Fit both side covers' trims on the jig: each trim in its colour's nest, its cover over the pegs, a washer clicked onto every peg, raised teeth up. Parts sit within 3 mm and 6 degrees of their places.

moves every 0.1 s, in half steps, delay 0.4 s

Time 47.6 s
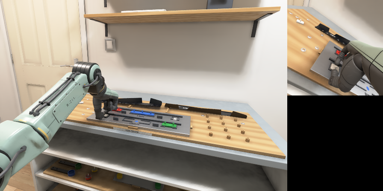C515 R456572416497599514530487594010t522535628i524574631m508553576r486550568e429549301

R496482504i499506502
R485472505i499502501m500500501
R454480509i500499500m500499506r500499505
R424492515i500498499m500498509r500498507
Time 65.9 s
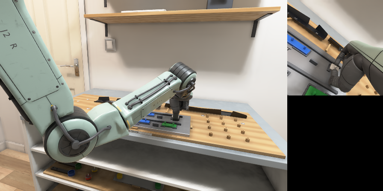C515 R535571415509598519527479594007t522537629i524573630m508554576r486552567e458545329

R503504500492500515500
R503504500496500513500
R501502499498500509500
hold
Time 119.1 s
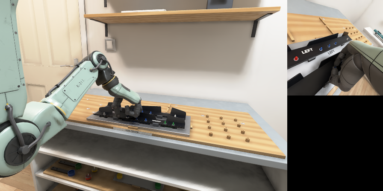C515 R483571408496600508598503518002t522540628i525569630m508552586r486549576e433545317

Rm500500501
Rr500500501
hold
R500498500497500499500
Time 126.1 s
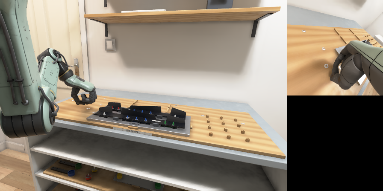C515 R428569441496599511595500530000t522543629i524568631m508552587r487548578e428542345

hold
hold
hold
R501504506
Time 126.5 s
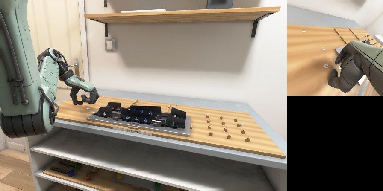C515 R428569441496599511595500530012t522534629i523578631m508552589r487549580e428542345

R502514520500498500500
R502524529
R501528527
R502528520
R500526509
R501518502
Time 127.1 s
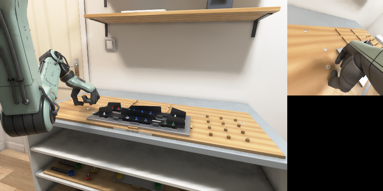C515 R428572445496599511595500531012t522534629i523578631m508552589r487549580e427542347

hold
hold
Rt500503500i500497500
Rt500505500i501495500
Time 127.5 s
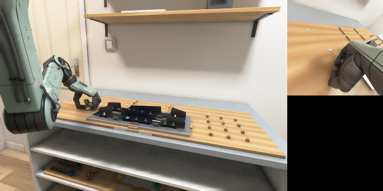C515 R428577447496599511595500531012t522534628i523578630m508552589r487549580e427542348

hold
Ri501495500
Ri500496500
Ri500496500
Rt500502500i500496500
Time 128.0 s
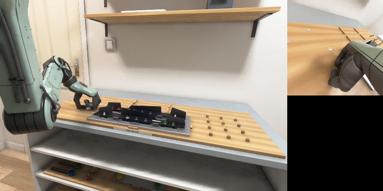C515 R428577447496599511595500531007t522538628i524574630m508552589r487549580e427542348

Rt500503500i501496500
Rt500504500i501496500
Ri501496500
Rt500501500i500499500m500500499r500500499
R500502500i500499499m500500497r500500497
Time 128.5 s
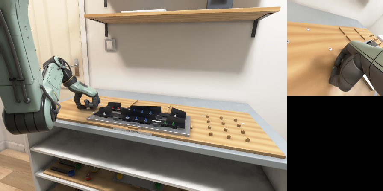C515 R428577447496599511595500531002t522540628i524569630m508552589r487549580e427542348

R500498500
R500492500t500502499i500498499m500500497r500500497
R500486500
R499480498
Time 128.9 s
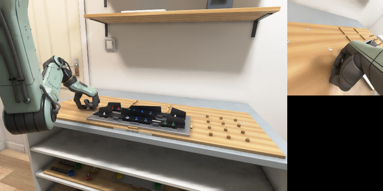C515 R428576447496599511595500531001t522540629i525569631m508552588r487549579e427542348

R499470498
R504460498
R517444489
R536438474498502501500
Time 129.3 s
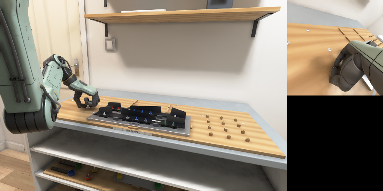C515 R428574447496599511595500531001t522540629i525569631m508552586r487549576e427542348

R560460456498504501500
R578486442498504501500
R585500435498506501500
R587502434497506499500
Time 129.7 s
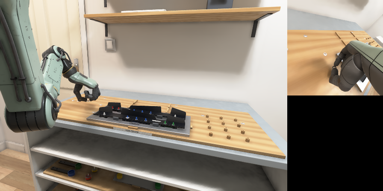C515 R432562444496599511595501531001t522540629i525569631m508552586r487549576e428541349

R588502436497506499500
R586502437499506498500
R585502435499506498500m500500499r500501499
R585500435497506499500
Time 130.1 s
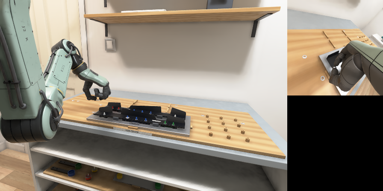C515 R450561430495599510596502527001t522540629i525569631m508552586r487549576e433544337

R585500435497506499500
R585502438499506498500
R581504440
R573506446499504498500
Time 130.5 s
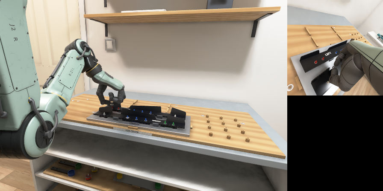C515 R469561416495599509597503523001t522540629i525569631m508552585r487549575e435545325

R553510460499504498500
R534516475499504498500
R517512489
hold
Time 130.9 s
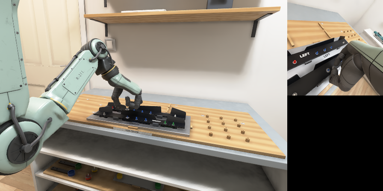C515 R487561403495599509598503520001t522540629i525569631m508552585r487550575e432545317

hold
hold
R501508511
R504516520
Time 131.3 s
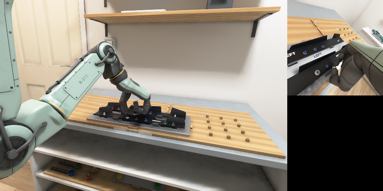C515 R491563399495600509598503518001t522540629i524569631m508552585r487550575e431545316

R505520527497500499500
R504520525
R503518514
R502514504
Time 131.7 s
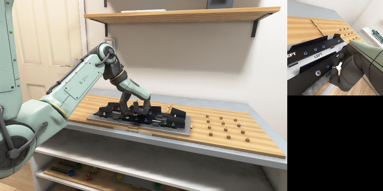C515 R492565402496600508598503518001t522540629i524569631m508552585r487550575e432545317

R500512500502500499500
R500510500
R500506500
hold
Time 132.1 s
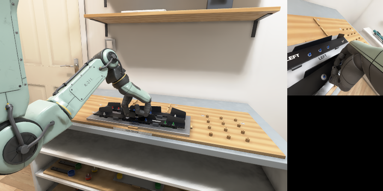C515 R493569405496600507598503518001t522540629i524569631m508552585r487550575e433545319

hold
Rt500501499
Rt500501500i500499500
Rt500499500i500501500
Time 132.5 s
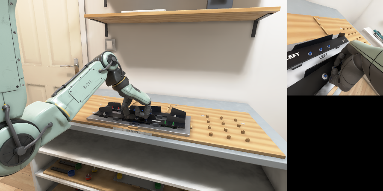C515 R493571405496600508598502518001t522540629i525569631m508552585r487550575e432545318

hold
Rt500498500i500502500
Rt500496500i499505500m500500502r500499502
Ri499506500m500500503r500499503
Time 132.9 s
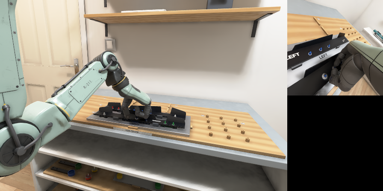C515 R493571405496600508598502518001t522540629i524569631m508552585r487550575e432545318

Rt500499500r500499504
Rm500500503
R500496500494500501500
R500492500489500501500
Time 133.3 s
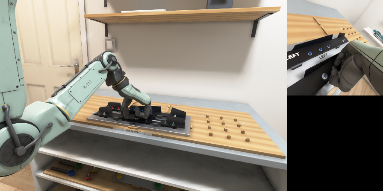C515 R493571405496600508598502518007t522537629i524573631m508552586r487549577e432545318

R501494502492500502500
hold
hold
hold
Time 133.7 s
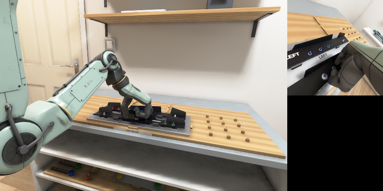C515 R493570405496600504598503518008t522537629i524576631m508552589r487548579e433545320

R497498499t500504500i500496500
R496498500t500505500i501495500
R497500499i501495500
Rt500503500i501495500
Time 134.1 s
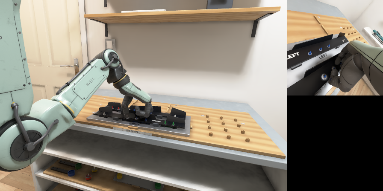C515 R493570405495600503598504518008t522537629i524576631m508552589r487548579e434545322

R499502498i500497500
R500504500t500502500
R500508500t500500499i500498499
R500514500t501503498i501496498m500500498r500500498
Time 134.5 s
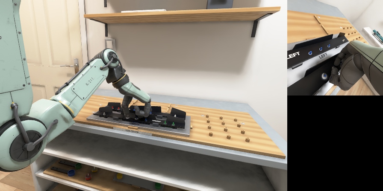C515 R492569405495600503598504518000t522542629i525569631m508552589r487548579e434545321

R500518500t500499500i500499500m500500501r500500501
R497524499t500502500i500498500m499500500r500501500
R497530499t500504499i500497499m500500497r500501497
R499536498t501506499i501495499r500500496
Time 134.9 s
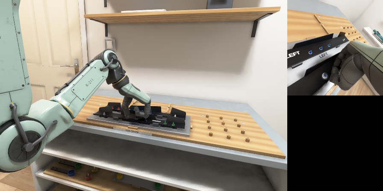C515 R492571405495600503598504518000t522543627i525567629m508552588r487548578e434545321

R497538499m500500496r500500496
R497538499m500500496r500500497
R497538499m500500496r500500497
Rm500500496r500501497
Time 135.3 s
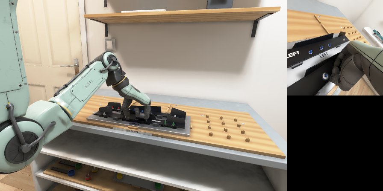C515 R492572405496600504598503518000t522543625i525566627m508552586r487549576e433545320

hold
Rm500500496r500501497
R497536499i500496501
R497526499t501503502i500499502m500500501r500499500
